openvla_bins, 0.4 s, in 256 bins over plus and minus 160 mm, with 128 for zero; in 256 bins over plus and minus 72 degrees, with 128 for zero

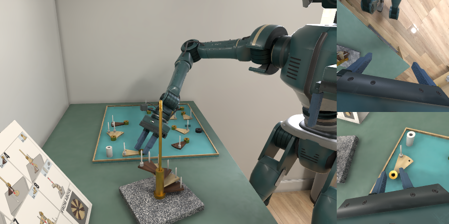R -98 137 940, -49 86 -17, -70 -28 65, 35. L 348 36 501, -2 93 37, 63 30 -72, 110. Base. Camera 504, 2 -93 -37

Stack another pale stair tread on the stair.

128 128 129 127 128 129 1 128 128 128 128 128 128 255 128 128 128
